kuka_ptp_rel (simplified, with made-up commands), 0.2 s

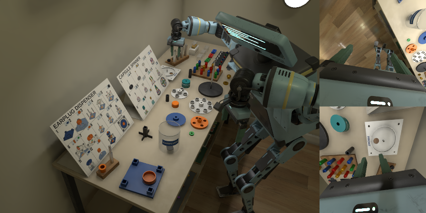R joints 121 101 -89 94 -90 96 -66, 325 -651 163, -1 0 -100, 86 -51 -1, 36. L joints 11 134 36 113 134 -85 41, 398 291 356, 0 -1 -100, 0 -100 1, 110. Torso joints 410. Base. Camera 838 929 1048, -19 -75 -63, -97 24 1

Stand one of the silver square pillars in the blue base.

R: PTP_REL {A1 -1.51, A2 -0.21, A3 1.30, A4 -9.25, A5 -0.48, A6 -0.26, A7 -0.71}
L: PTP_REL {A1 -0.03, A2 0.05, A3 0.01, A4 -0.03, A5 0.02, A6 0.01, A7 0.00}
